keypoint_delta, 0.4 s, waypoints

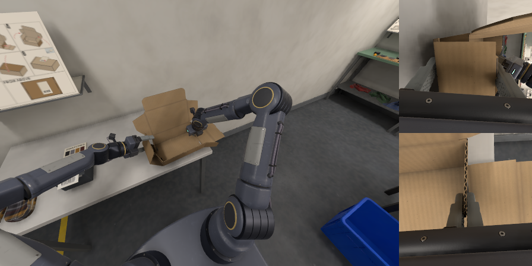R -31 634 566, -18 92 36, 88 -2 48, 4. L -268 577 448, 61 49 62, 51 -84 16, 80. Base. Camera 664, 0 74 67, 100 0 0

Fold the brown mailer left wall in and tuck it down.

R496501497497499499488500496 L501503501517468501497517498 B500500500
